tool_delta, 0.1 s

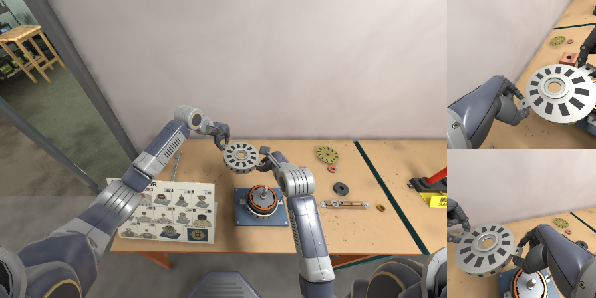R 144 557 385, -44 84 32, 58 0 81, 8, tips 18 31 124, 19 63 126, 6 45 63, -10 43 56, -22 42 51. L 1 556 486, 15 98 -11, -58 0 -81, 9, tips 15 -29 124, 15 -61 126, 7 -45 62, -10 -42 56, -22 -42 51. Base. Head 0 50. Camera 811, 0 77 64, 100 0 0

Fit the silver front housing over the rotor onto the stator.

R501500500500500500492t505524490i500475490m500500500r500499500l500500500 L499500500500500500491t510473490i504524490m500501501r500500500l501500501 B471483500
